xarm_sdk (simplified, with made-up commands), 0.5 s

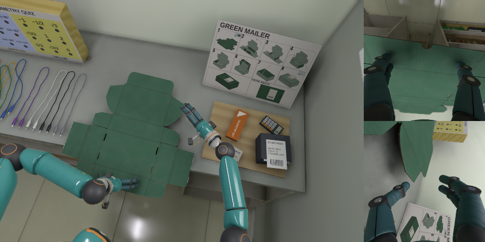R 694 -169 931, 64 74 -21, 1 26 96, 59, tips 0 -39 145, 12 38 147, -12 38 146. L 380 39 840, 37 0 -93, -5 100 -2, 126, tips 0 75 145, 12 -74 146, -12 -74 146. Base. Camera 229 -231 1855, 41 7 -91, 23 -97 3
right.set_servo_cartesian([694.1, -168.8, 930.8, 102.2, 9.3, 141.4])
right.set_gripper_position(399)
right.move_thumb(0.0, -38.7, 145.4)
right.move_index(11.5, 37.6, 146.5)
right.move_middle(-11.5, 37.6, 146.5)
left.set_servo_cartesian([380.2, 38.6, 840.4, -178.5, 21.8, -176.6])
left.set_gripper_position(850)
left.move_thumb(0.0, 75.3, 145.4)
left.move_index(11.5, -74.2, 146.4)
left.move_middle(-11.5, -74.0, 146.4)
base.move(0.0, 0.0, 0.0)

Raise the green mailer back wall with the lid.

right.set_servo_cartesian([692.8, -95.0, 904.3, 102.3, 9.4, 141.4])
right.set_gripper_position(408)
right.move_thumb(0.0, -39.5, 145.4)
right.move_index(11.5, 38.4, 146.5)
right.move_middle(-11.5, 38.4, 146.5)
left.set_servo_cartesian([380.2, 38.6, 841.3, -178.5, 21.7, -176.6])
left.move_thumb(0.0, 75.6, 145.2)
left.move_index(11.5, -73.8, 146.4)
left.move_middle(-11.5, -73.8, 146.4)
